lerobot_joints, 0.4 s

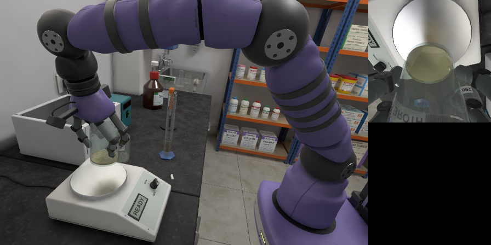R joints -31 40 -30 67 4 83 21, 605 83 180, -8 -27 -96, 96 -27 -1, 55, tips 19 -35 146, 18 36 146, -18 31 146, -18 -33 146. Torso joints 556. Camera 376 477 448, 10 -91 -41, -98 -16 11
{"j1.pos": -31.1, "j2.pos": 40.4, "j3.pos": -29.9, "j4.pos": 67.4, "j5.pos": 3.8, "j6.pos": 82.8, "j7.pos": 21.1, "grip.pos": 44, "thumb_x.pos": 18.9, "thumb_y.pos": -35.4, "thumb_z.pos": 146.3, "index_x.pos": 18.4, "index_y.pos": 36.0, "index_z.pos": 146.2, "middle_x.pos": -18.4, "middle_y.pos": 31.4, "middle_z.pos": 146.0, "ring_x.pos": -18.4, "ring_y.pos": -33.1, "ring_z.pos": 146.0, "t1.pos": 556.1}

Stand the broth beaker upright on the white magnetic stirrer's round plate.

{"j1.pos": -33.4, "j2.pos": 46.1, "j3.pos": -30.0, "j4.pos": 64.8, "j5.pos": 1.8, "j6.pos": 82.6, "j7.pos": 24.7, "grip.pos": 32, "thumb_x.pos": 18.1, "thumb_y.pos": -12.5, "thumb_z.pos": 140.3, "index_x.pos": 18.4, "index_y.pos": 4.0, "index_z.pos": 137.2, "middle_x.pos": -18.4, "middle_y.pos": 0.5, "middle_z.pos": 136.0, "ring_x.pos": -18.4, "ring_y.pos": -2.3, "ring_z.pos": 136.0, "t1.pos": 556.2}
